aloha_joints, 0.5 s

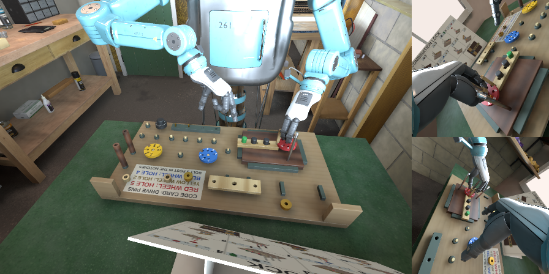R joints 76 39 -87 116 63 -53 16, 416 -41 949, 0 0 -100, 43 90 0, 72, tips 15 -12 123, 16 106 124, 6 43 74. L joints 11 33 -23 126 25 -73 13, 424 178 885, 7 -2 -100, -90 43 -7, 9, tips 14 -36 123, 24 -58 124, 6 -62 125. Torso joints 343. Base. Camera 925 5 1306, -74 -12 -66, -14 99 -3
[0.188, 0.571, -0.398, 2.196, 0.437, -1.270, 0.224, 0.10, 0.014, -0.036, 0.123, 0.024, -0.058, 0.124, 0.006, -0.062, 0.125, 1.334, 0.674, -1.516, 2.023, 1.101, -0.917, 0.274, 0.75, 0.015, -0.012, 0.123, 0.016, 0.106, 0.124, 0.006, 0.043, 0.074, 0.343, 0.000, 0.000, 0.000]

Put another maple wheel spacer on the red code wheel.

[0.189, 0.571, -0.398, 2.196, 0.436, -1.270, 0.224, 0.14, 0.014, -0.034, 0.124, 0.024, -0.060, 0.125, 0.006, -0.064, 0.125, 1.334, 0.674, -1.516, 2.023, 1.101, -0.917, 0.274, 0.44, 0.015, 0.010, 0.114, 0.015, 0.086, 0.120, 0.006, 0.043, 0.075, 0.343, 0.000, 0.000, 0.000]
